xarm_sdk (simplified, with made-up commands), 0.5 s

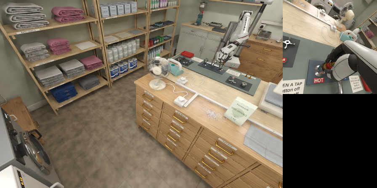R 575 -101 988, -1 0 -100, 68 -74 -1, 24, tips 22 43 176, 34 88 179, 9 89 178, -14 60 80, -31 59 73. Base. Camera 2167 -426 1662, -69 -29 -66, -40 91 2
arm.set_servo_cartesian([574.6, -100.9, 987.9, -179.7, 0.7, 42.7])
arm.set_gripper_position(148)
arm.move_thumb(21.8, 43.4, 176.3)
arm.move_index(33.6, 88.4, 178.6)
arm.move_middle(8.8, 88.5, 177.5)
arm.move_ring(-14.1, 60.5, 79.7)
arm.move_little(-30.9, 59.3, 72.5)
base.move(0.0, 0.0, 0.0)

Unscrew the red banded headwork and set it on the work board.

arm.set_servo_cartesian([574.1, -100.9, 987.4, -180.1, 0.0, 71.3])
arm.set_gripper_position(56)
arm.move_thumb(23.5, 64.3, 170.1)
arm.move_index(32.1, 77.3, 175.2)
arm.move_middle(8.6, 78.9, 173.5)
arm.move_ring(-14.3, 60.9, 79.4)
arm.move_little(-30.1, 59.0, 73.1)
base.move(-0.1, 0.0, 0.0)
